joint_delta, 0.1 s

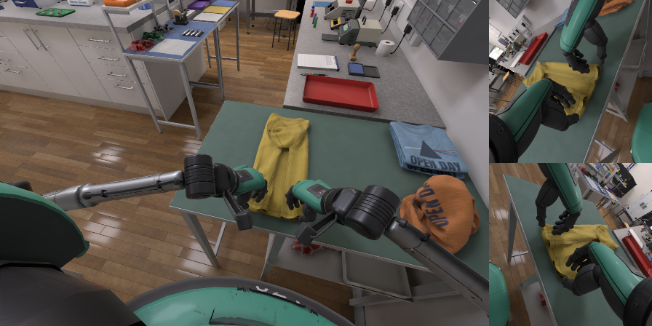R joints 20 47 -51 134 28 -69 27, 330 -52 941, 0 0 -100, 77 64 0, 23, tips 15 28 124, 21 66 125, 4 65 125, -13 66 122, -28 67 110. L joints 25 54 -57 136 27 -65 35, 328 69 943, 1 -1 -100, -80 60 -2, 20, tips 15 -30 125, 21 -65 126, 4 -64 125, -13 -65 122, -28 -66 110. Torso joints 363. Base. Head 15 50. Camera 86 20 1414, 60 17 -78, 26 -97 -1

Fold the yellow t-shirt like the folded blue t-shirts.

R506496501499507488498518t500491500i500509501m500510500r500510500l501510500 L507497502501512488498522t500511500i500489500m500488500r500490500l500490500 B500500500
